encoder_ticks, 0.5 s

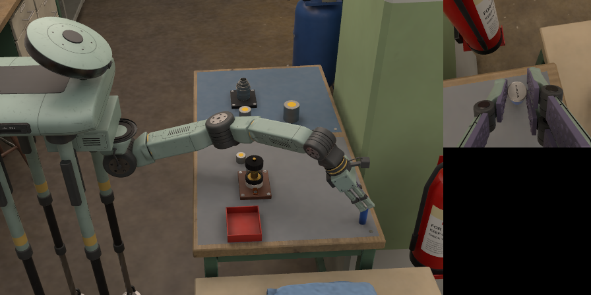R joints -2 107 84 46 104 78 -38, 977 -257 89, 58 -6 -81, -12 -99 -1, 21. Torso joints 552. Base. Camera 611 -1439 1196, -3 79 -61, 100 1 -3
2023,3271,3003,2566,3226,2940,1621,21,552,0,0,2048

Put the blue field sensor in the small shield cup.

1902,3300,2975,2719,3201,2981,1557,12,552,0,0,2048
